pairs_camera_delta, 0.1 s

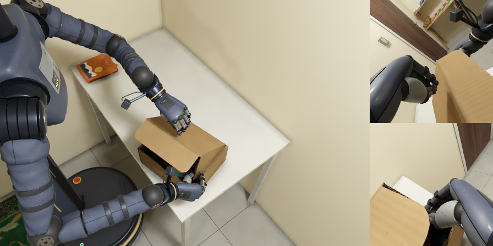R 50 189 1083, 27 -38 88, 89 44 -9, 0, tips 15 36 125, 20 51 125, 4 51 125, -13 61 121, -28 50 109. L -21 25 1031, 30 64 71, -66 -40 63, 0, tips 15 -45 122, 22 -55 126, 4 -50 126, -12 -51 121, -28 -53 110. Base. Camera 1933, 0 -59 -81

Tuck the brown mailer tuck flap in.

R: position x=+0 y=+1 z=+1 rotation rx=+0.4 ry=-0.3 rz=+0.0 thumb thumb_x=+1 thumb_y=+10 thumb_z=-3 index index_x=+0 index_y=-4 index_z=-1 middle middle_x=+1 middle_y=-5 middle_z=-2 ring ring_x=+0 ring_y=+0 ring_z=+0 little little_x=-7 little_y=+1 little_z=+0 | L: position x=+11 y=-17 z=+17 rotation rx=-1.1 ry=-3.3 rz=+2.4 thumb thumb_x=+0 thumb_y=-1 thumb_z=+0 index index_x=-1 index_y=+1 index_z=+0 middle middle_x=-1 middle_y=+1 middle_z=-1 ring ring_x=+0 ring_y=+0 ring_z=+0 little little_x=+0 little_y=+0 little_z=+0 | base forward=+0 left=+0 turn_left=+0.0
